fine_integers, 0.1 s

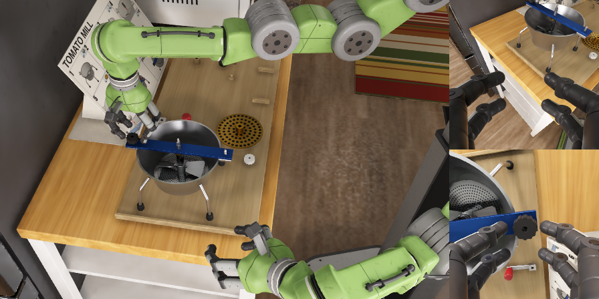R 685 -199 176, -1 0 -100, 90 -44 -1, 36, tips 19 -26 147, 18 26 147, -18 25 147, -18 -25 147. L 535 167 222, 38 -72 -58, -88 -47 0, 44, tips 18 30 146, 18 -30 146, -18 -30 146, -18 30 146. Base. Camera 629 595 1003, -12 -64 -76, -98 19 0
68478,-19888,17573,-26660,-16569,195,3624,1868,-2598,14654,1842,2627,14695,-1842,2508,14675,-1842,-2528,14691,53475,16741,22171,20839,-12583,10852,4437,1842,3029,14620,1842,-3008,14647,-1842,-3008,14647,-1842,3005,14646,0,0,0

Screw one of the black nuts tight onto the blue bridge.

69296,-20082,17587,-21758,-22661,189,3593,1869,-2621,14663,1842,2606,14710,-1842,2555,14683,-1842,-2557,14691,53508,16766,22146,20848,-12584,10834,4454,1842,3091,14593,1842,-3018,14697,-1842,-3018,14697,-1842,3015,14696,-14,3,0
